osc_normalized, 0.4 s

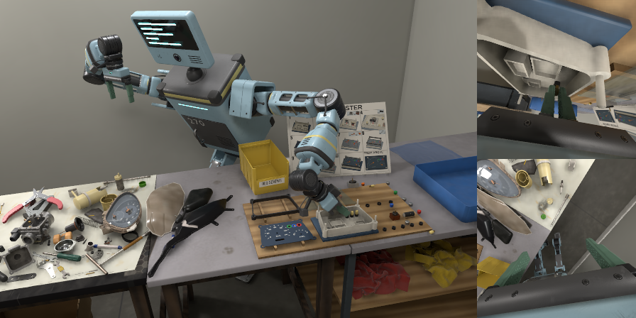R 393 -179 376, 0 0 -100, 0 -100 0, 110. L 244 721 49, -50 50 -70, -71 -71 0, 8. Base. Camera 1243 1065 792, -70 -55 -46, -59 81 -7

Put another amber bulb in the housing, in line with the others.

[0.000, 0.000, 0.000, 0.000, 0.000, 0.000, -1.00, 0.000, 0.005, -0.015, 0.000, 0.000, 0.000, 0.90, 0.000, 0.000, 0.000]
